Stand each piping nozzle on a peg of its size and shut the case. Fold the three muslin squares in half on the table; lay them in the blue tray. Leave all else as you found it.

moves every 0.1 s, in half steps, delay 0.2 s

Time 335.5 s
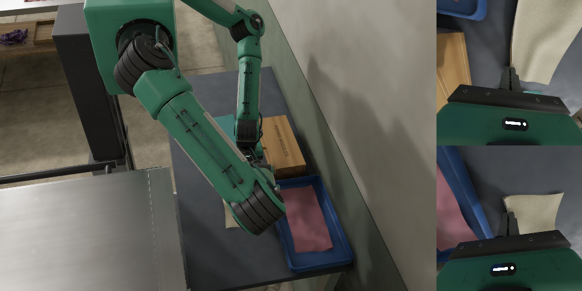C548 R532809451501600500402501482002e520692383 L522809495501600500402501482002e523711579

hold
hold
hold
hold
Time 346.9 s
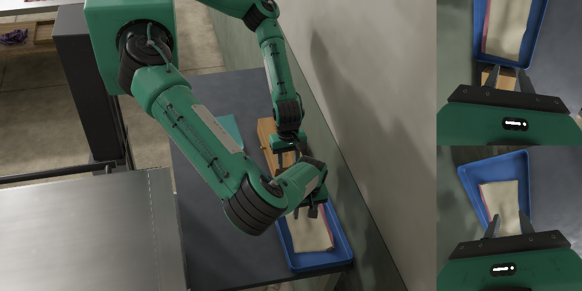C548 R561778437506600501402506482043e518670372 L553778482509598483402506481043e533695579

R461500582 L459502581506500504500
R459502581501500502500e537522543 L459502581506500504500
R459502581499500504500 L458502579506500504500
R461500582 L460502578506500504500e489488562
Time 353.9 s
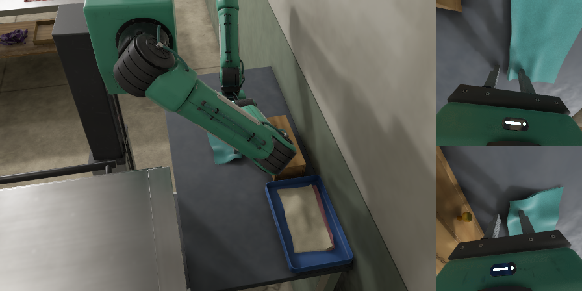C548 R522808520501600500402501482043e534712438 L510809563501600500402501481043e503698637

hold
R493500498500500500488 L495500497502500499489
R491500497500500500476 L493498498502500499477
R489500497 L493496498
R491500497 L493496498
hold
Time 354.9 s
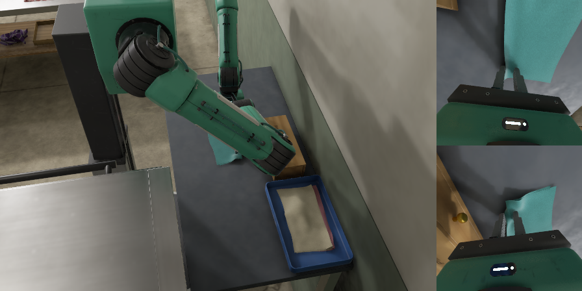C548 R520808520501600500402501482010e534713438 L509809563501600500402501481002e503698638

R497500499500500500495 L497496499
hold
hold
hold
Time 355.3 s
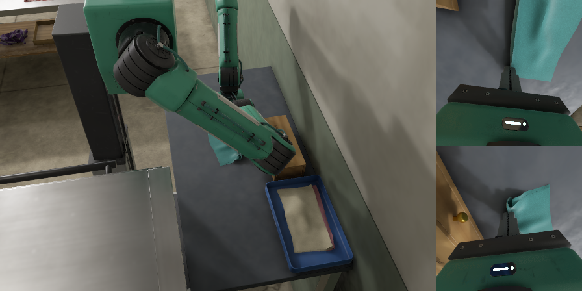C548 R520808520501600500402501482002e534713438 L509809563501600500402501481002e503698638

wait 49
R497496497
R497494497 L497494497
R497490497 L495488497
R495484497 L495484497
R494478496 L492478496
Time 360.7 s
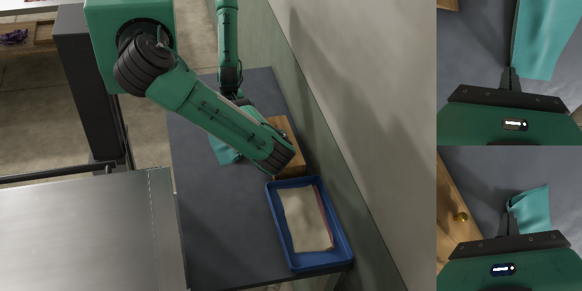C548 R520807519501600500402501482002e534713437 L509807563501600500402501482002e502698638

R492474494501500502500e510484493 L491474497498500501500
R492472494e512484492 L491472497
R492472494e508488493 L490472495
R492474494e506490494 L491474497500502500500
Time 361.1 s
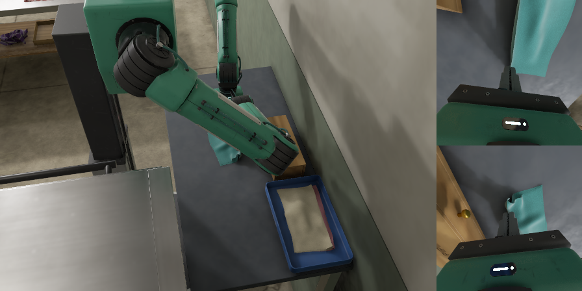C548 R518801519500600500402500482002e536710436 L507802563501600499402501482002e502695640

R492478496 L493476498
R492482496 L492482496
R494486496 L494486496
R497490497 L495490497
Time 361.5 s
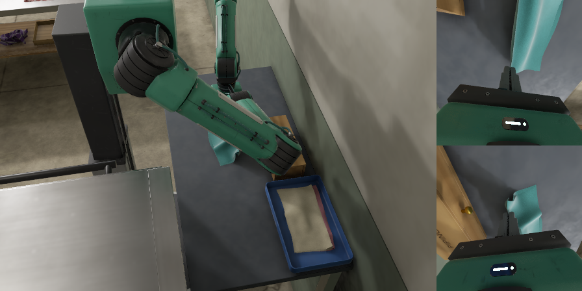C548 R517797518500600500402500482002e537708435 L506797562501600499402501482002e502693642

R497494497
R497496497 L497496499
hold
R499498498
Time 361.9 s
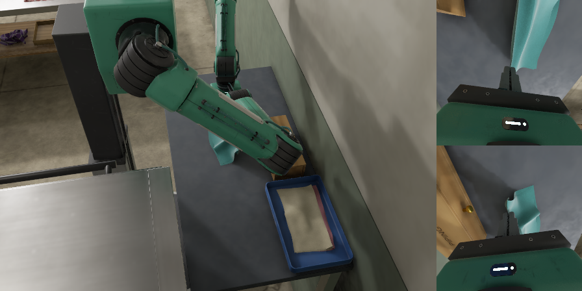C548 R517796518500600500402500482002e537708434 L506796562501600499402501482002e502693642

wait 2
R500502500 L500502500
R504504499 L502504499
R506508500 L506506500
R511512501 L509510501
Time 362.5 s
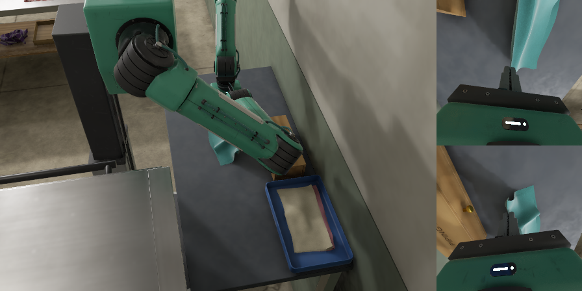C548 R517796518500600500402500482002e537708434 L506797562501600499402501482002e502693642

R515516501 L514516504
R520520502 L518522505503500501500
R522524503 L518524505
R522526503 L519524507
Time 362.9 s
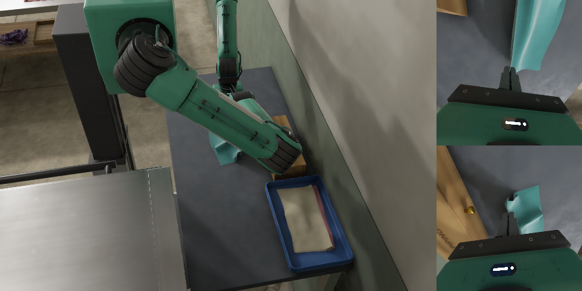C548 R521800519500600500402500482002e537709435 L510800563500600499402500482002e503694640

R518524503 L518522505
R515520501 L514518504e511502488
R513514500 L511514503501500497500
R510510499 L509512503
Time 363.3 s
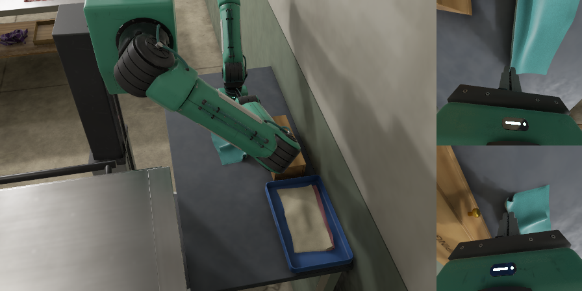C548 R525805520500600500402500482002e536710438 L514806564500600500402500483002e504695638

R506508498 L504508501
R504504499 L503504501
hold
R499500498
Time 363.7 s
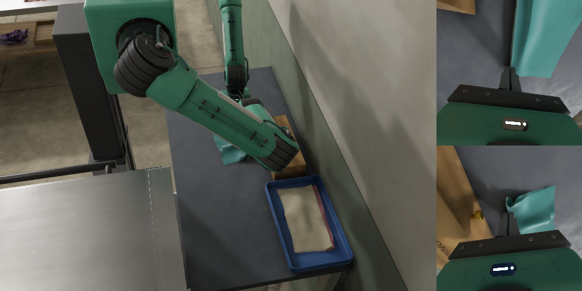C548 R527807521500600500402500482002e536711438 L515808565501600500402501482002e505696637

hold
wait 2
R499498498499500498520
R499496498500500500534
R497492497
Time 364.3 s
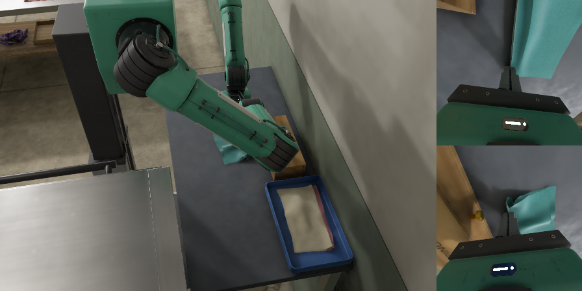C548 R527808521501600500402501482010e536711439 L515808565501600500402501482002e505696637

R495488497502500499509
R496486499
R497486499
hold
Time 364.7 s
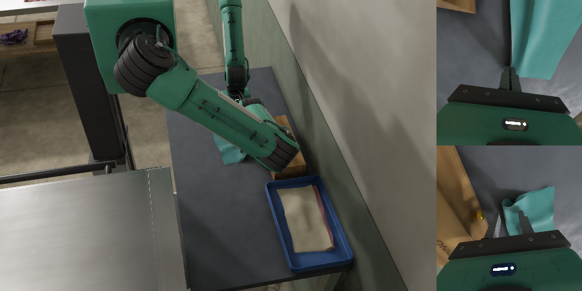C548 R527806520500600501402501482041e536710438 L515808565501600500402501482002e505696637

R497496499
hold
hold
R497500499
R499504498
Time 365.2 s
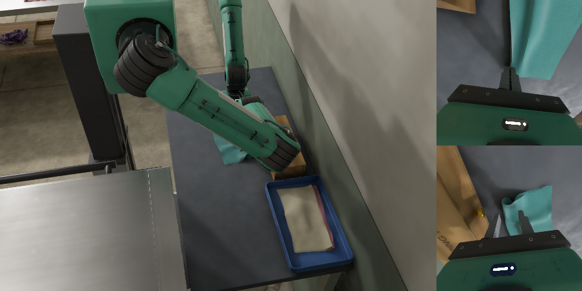C548 R527805520500600501402501482041e536710437 L515808565501600500402501482002e505696637

R499508498
R501510497499500498500
R501510497
R502508499
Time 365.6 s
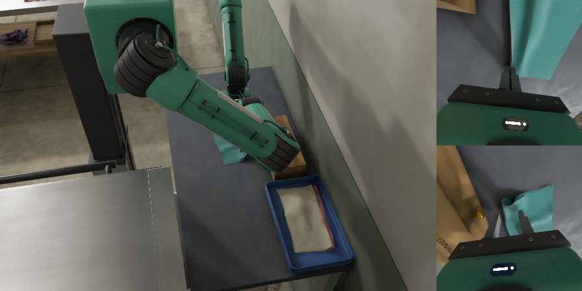C548 R527806520501600500402501482041e536710438 L515808565501600500402501482002e505696637

R500506500
R499502498
hold
hold
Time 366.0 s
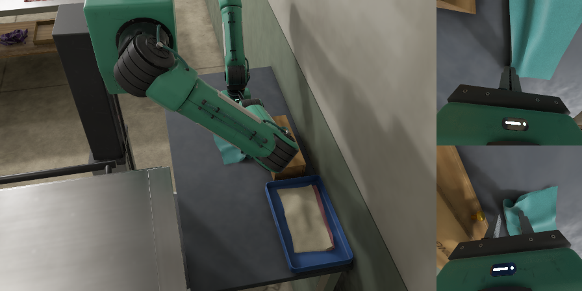C548 R528808520501600500402501482041e535711438 L515808565501600500402501482002e505696637

hold
R497500499
R497502499
hold
R499502498
R499502498
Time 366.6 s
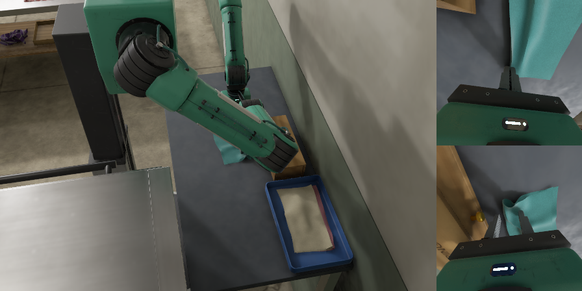C548 R528808520501600500402501482041e535711438 L515808565501600500402501482002e505696637

R497502499
R497502499
R497502499
R496502499
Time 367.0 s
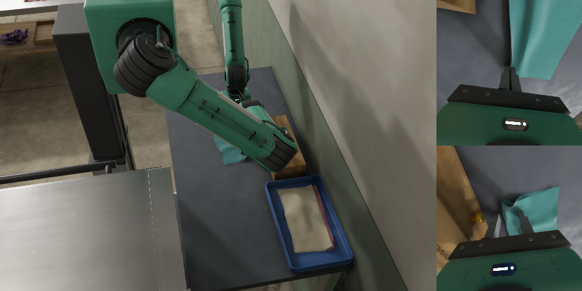C548 R528809520501600500402501482041e535711439 L515808565501600500402501482002e505696637

R491502499
R488502495
R486502496
R486502496
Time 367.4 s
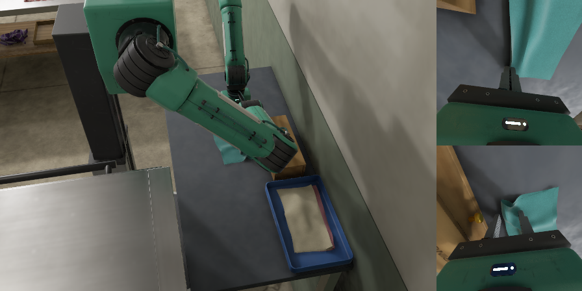C548 R527809520501600500402501482040e535712438 L515808565501600500402501482002e505696637

R486502496
R488502495
hold
hold
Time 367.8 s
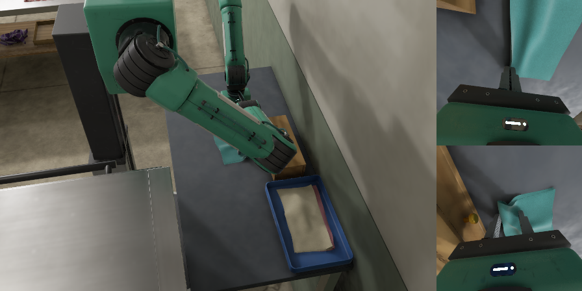C548 R525809520501600500402501482040e534712438 L515808565501600500402501482002e505696637

hold
R497498497
R497496497500500500497
R499492496
R499486498
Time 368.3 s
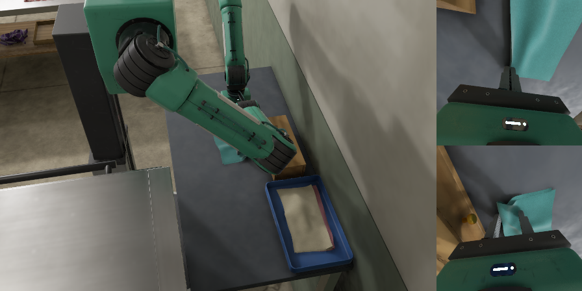C548 R524809520501600500402501482037e534712438 L515808565501600500402501482002e505696637

R499480498
R504478499499500498495
R511484501
R518494503500500500500
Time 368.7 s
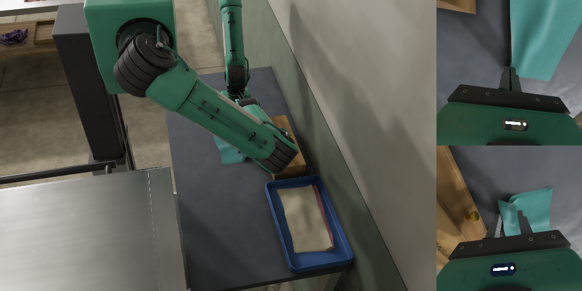C548 R525805520502600500402502482032e535711437 L515808565501600500402501482002e505696637

R515506501
R506514500
R501514497
R499510498
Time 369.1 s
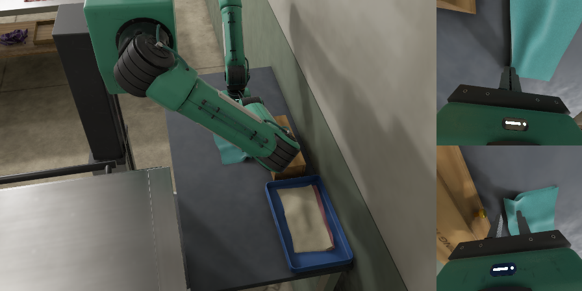C548 R528807520501600500402501482032e536710438 L516808565501600500402501482002e505696637

R497506499
R497504499
hold
hold
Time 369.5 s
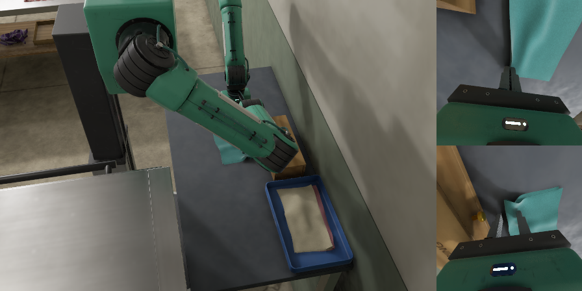C548 R528808520501600500402501482032e535711438 L515808565501600500402501482002e505696637

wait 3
R499500498
R499502498
R497502499
R497502499
R497502499
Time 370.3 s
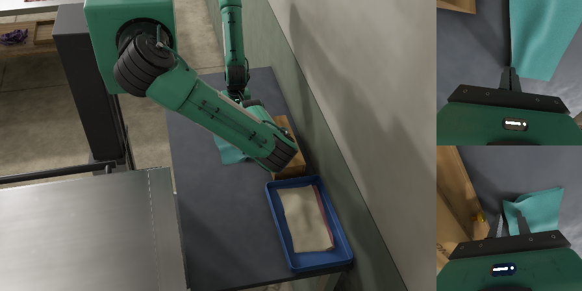C548 R528809520501600500402501482032e535711439 L515808565501600500402501482002e505696637

R497502499
R497502499
hold
R493502498
R489502497
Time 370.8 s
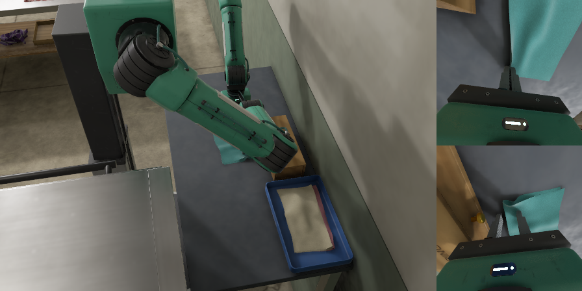C548 R528809520501600500402501482032e535712439 L515808565501600500402501482002e505696637

R486502496
R486502494
R486502494
R488502495
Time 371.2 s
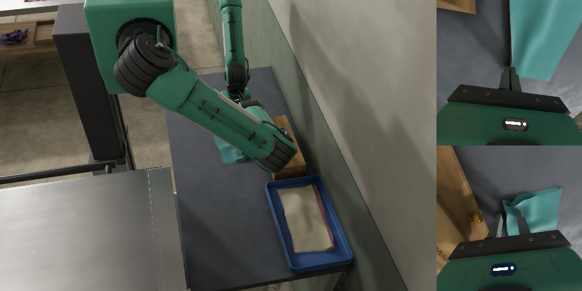C548 R526809520501600500402501482032e534712438 L515808565501600500402501482002e505696637

R491502497
hold
hold
hold
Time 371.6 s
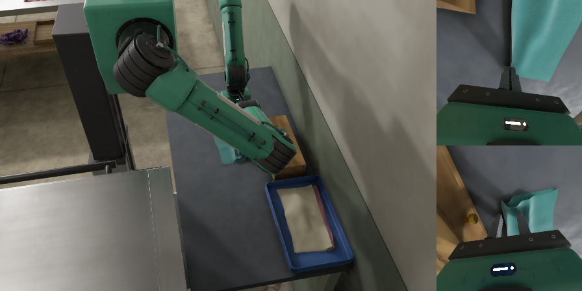C548 R525809520501600500402501482032e534712438 L515808565501600500402501482002e505696637

R495496497500500500494
R494494496500500500486
R494496496
R495496497
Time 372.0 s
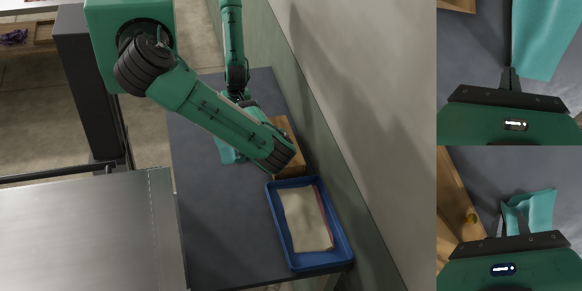C548 R524809520501600500402501482018e534712438 L515808565501600500402501482002e505696637

hold
hold
R499498498500500500491
R497498499500500500491
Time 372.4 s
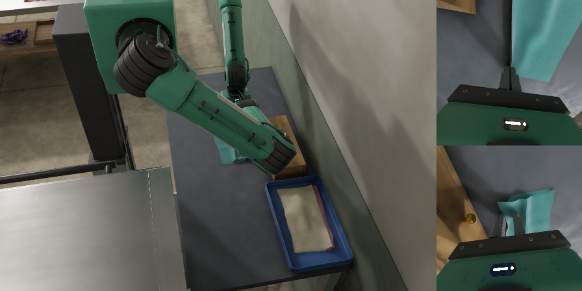C548 R524808520501600500402501482018e534712438 L515808565501600500402501482002e505696637

R497498499500500500495
hold
hold
hold
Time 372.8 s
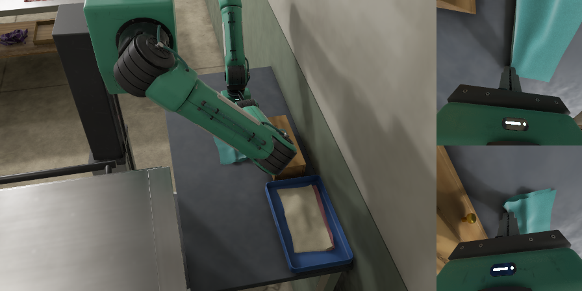C548 R524808520501600500402501482002e534712438 L515808565501600500402501482002e505696637

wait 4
R497496497 L497494497
R497490497 L497490497
R497482497 L497482497498500501500
R496476495 L495476497
R494468496 L495468497497498499500
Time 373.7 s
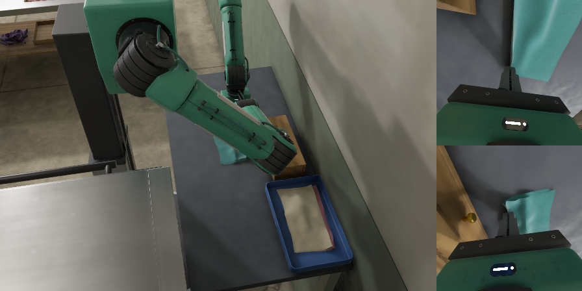C548 R524807519501600500402501482002e535711437 L515807564501600500402501482002e504695638

R494460494 L494462496497498499500
R494454494 L492456494496500501500
R493452492501502502500 L493452492496500501500
R495452491 L495450491496500499500
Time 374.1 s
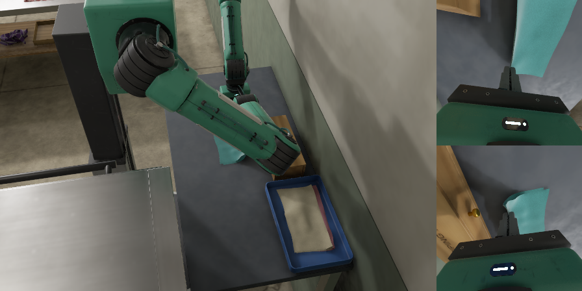C548 R523798518501600500402501482002e537708434 L514798564501600497402500482002e503691642

R499452490 L497452490496500499500
R500452487 L500452487496500499500e505474509
R501452485 L501452485496500499500e508474506
R504454486 L503454484496500499500
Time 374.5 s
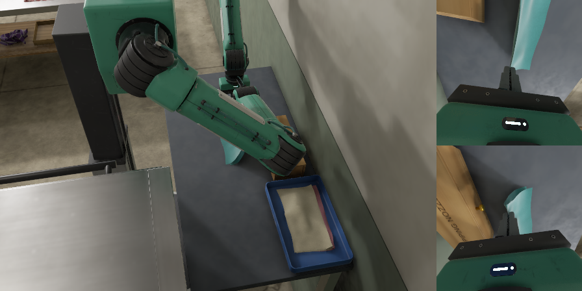C548 R522788516500600500402500482002e539703430 L514787562501600494402500482002e502686645

R503458484 L503456484496500499500
R504462486 L503462484496500499500
R503466489 L503468484496500499500
R503472491 L503472489
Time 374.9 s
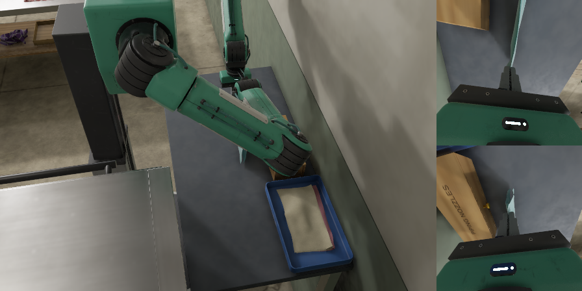C548 R523778513500600500402500482002e541698426 L515778559502600490402500482002e503682647

R503480491 L501478491497500499500
R500486494 L500486494
R499490496 L499492496
L497494499
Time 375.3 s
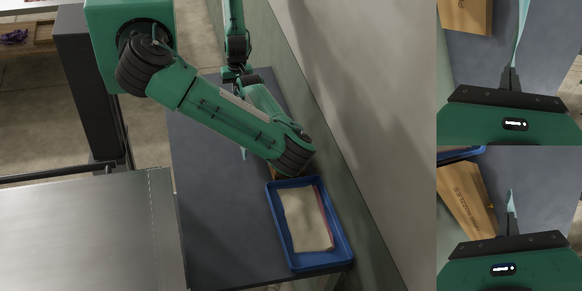C548 R524774512500600500402500482002e542696424 L516773557502599488402500482002e503680647

hold
hold
hold
hold
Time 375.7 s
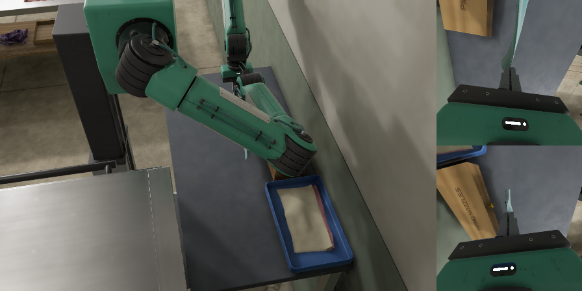C548 R524773512500600500402500482002e542695424 L516773557502599488402500482002e503680647

hold
hold
hold
hold
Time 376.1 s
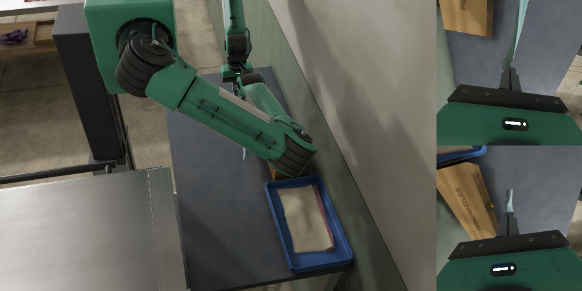C548 R524773512500600500402500482002e542695424 L516773557502599488402500482002e503680647

hold
hold
hold
hold
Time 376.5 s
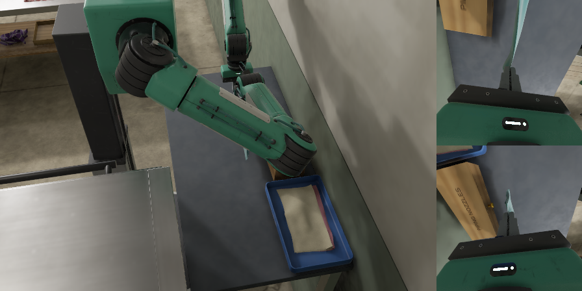C548 R524773512500600500402500482002e542695424 L516773557502599488402500482002e503680647

hold
hold
hold
hold
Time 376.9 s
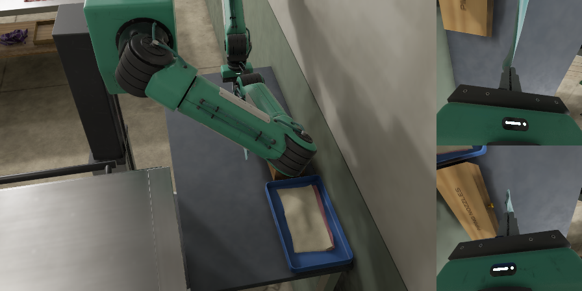C548 R524773512500600500402500482002e542695424 L516773557502599488402500482002e503680647

R499498496 L500498494
R499496492 L501496491
R503494484 L501494485498500501500
R505492477 L503492478
R505490471e502480474 L505490471
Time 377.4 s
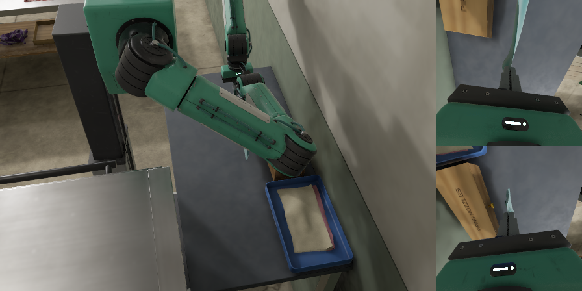C548 R525773510500600500402500482002e542695422 L516772556502599488402500482002e504680647

R508488466 L508488466499500498500
R510486459 L512486458497500499500e529500474
R512484452 L513484454e534500468
R514482447 L515482449497500499500e533502466
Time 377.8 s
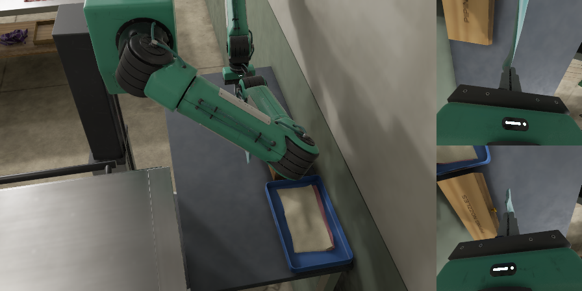C548 R527771504500600500402500482002e542690415 L518771550503599487402500482002e509681642

R514482445 L516482445496500499500
R515480443 L513480443496500499500
R515482443 L513482443496500499500
R515484443 L516484445
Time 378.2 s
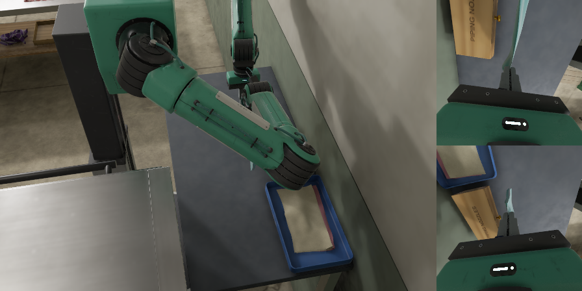C548 R531766491500600500402500482002e539685403 L522766537503599484402500482002e516682634

R515486443 L516486445497500499500
R517488442 L517488442
R517490442 L515490443497500499500e531502452
R515492443 L515492443
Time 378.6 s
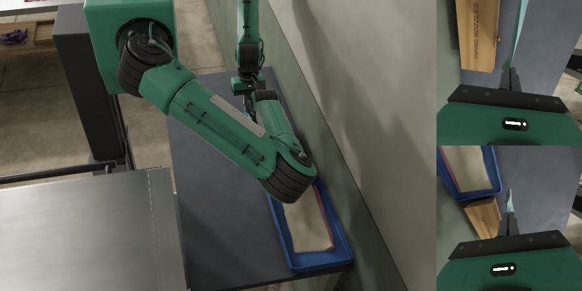C548 R534764480500600501402500482002e533679391 L526764526503598482402500482002e523684624

R515494443 L518494444
R517496442 L518496444497500499500
R517498442e471474461 L516498445
R516498445 L516498445
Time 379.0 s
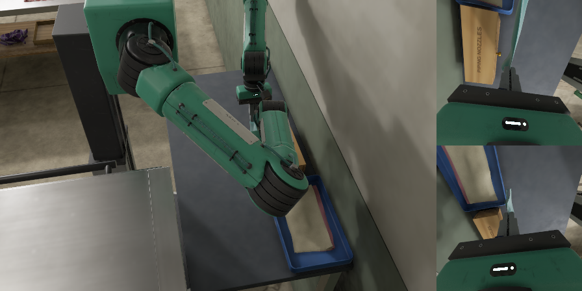C548 R538763467500600501402500482002e526674380 L530762513503598481402500482002e528685612

R518498444497498499500 L518498444
R518498444 L518498444
R518498444 L516496445e516500446
R518498444 L518496446e515498449
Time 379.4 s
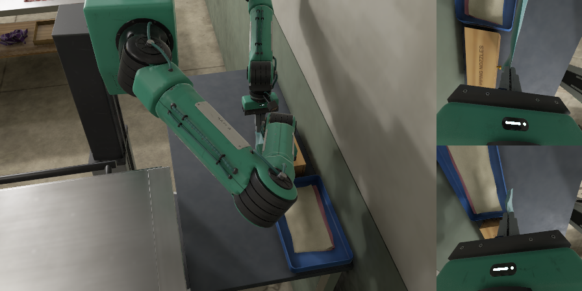C548 R543763453500600500402500482002e519669372 L535762499503598481402500482002e532688600

R518498444 L520498445497500499500e513502448
R520498445 L521498447
R523498446 L523498448
R524498450 L522498451
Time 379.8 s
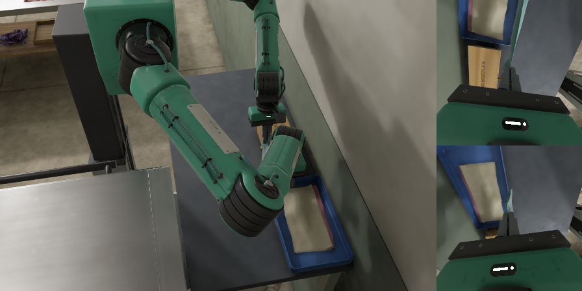C548 R548763440500600500402500482002e511666366 L539762486503598480402500482002e535688588

R523498453 L521498455
R520498458 L521498462
R518498465e494488496 L519500467
R516498470 L516498472
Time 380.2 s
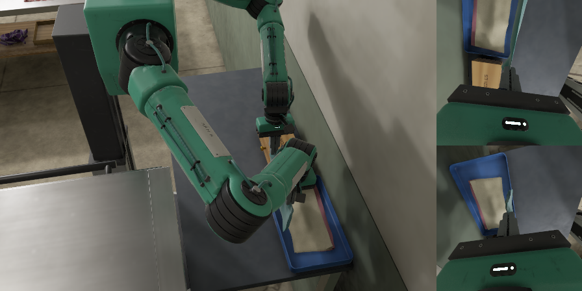C548 R553763430500600501402500482002e506664362 L545762476503598480402499482002e536689578

R513498475 L513498475
R508500480 L510498480
R506498486 L508498487
R503498489 L504498492
